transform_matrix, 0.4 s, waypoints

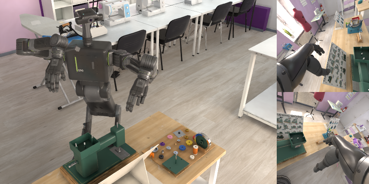R 505 10 534, 0 0 -100, 100 0 0, 96, tips 15 -12 123, 21 106 124, 4 106 125, -13 107 122, -28 104 102. L 608 407 510, 7 -22 -97, -99 8 -9, 63, tips 15 -8 124, 24 -85 126, 6 -85 125, -10 -40 66, -22 -39 60. Base. Camera 1722 621 1280, -84 -14 -52, -16 99 -1
right matrix: 0.001 1.000 -0.002 0.505 1.000 -0.001 0.002 0.010 0.002 -0.002 -1.000 0.534; gripper: 0.096; thumb: 0.015 -0.012 0.123; index: 0.021 0.106 0.124; middle: 0.004 0.106 0.125; ring: -0.013 0.107 0.122; little: -0.028 0.104 0.102
left matrix: -0.101 -0.993 0.066 0.608 -0.972 0.084 -0.219 0.407 0.212 -0.087 -0.973 0.510; gripper: 0.063; thumb: 0.015 -0.008 0.124; index: 0.024 -0.085 0.126; middle: 0.006 -0.085 0.125; ring: -0.010 -0.040 0.066; little: -0.022 -0.039 0.060
base: 0.000 0.000 0.000

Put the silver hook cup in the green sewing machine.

right matrix: 0.000 1.000 -0.001 0.504 1.000 0.000 0.000 0.010 0.000 -0.001 -1.000 0.535
left matrix: -0.256 -0.951 0.175 0.604 -0.871 0.148 -0.469 0.479 0.420 -0.272 -0.866 0.460; gripper: 0.054; thumb: 0.015 -0.012 0.124; index: 0.024 -0.083 0.126; middle: 0.006 -0.083 0.125; little: -0.021 -0.039 0.060
